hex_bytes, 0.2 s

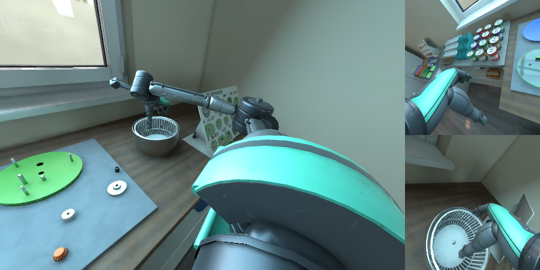R -145 318 565, 0 99 16, 18 -16 97, 96, tips 15 -9 124, 23 103 125, 7 102 125, -10 40 66, -21 39 60. L -455 255 -350, 0 100 0, 100 -1 8, 96, tips 15 12 123, 21 -106 124, 4 -106 125, -13 -107 122, -28 -104 102. Base. Head -65 28. Camera 467, 10 54 84, 98 -18 0

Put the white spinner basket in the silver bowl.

80E7F085C800800800000800800800800800800800800800800800800800800800800800800800800800000800800800800800800800800800800800800800800800800800800800800
